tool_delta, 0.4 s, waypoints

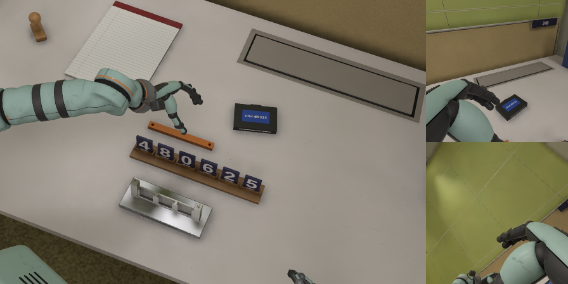R 164 815 237, -82 -16 55, 57 -28 77, 81, tips 13 -10 103, 18 89 104, 3 90 105. L 33 950 668, 60 77 -23, -35 0 -94, 69, tips 13 2 105, 18 -79 106, 4 -80 105. Camera 1168, 7 84 53, 100 -8 0

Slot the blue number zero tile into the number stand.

R500500500 L462505546500498500465t500481500i500518500m500519500
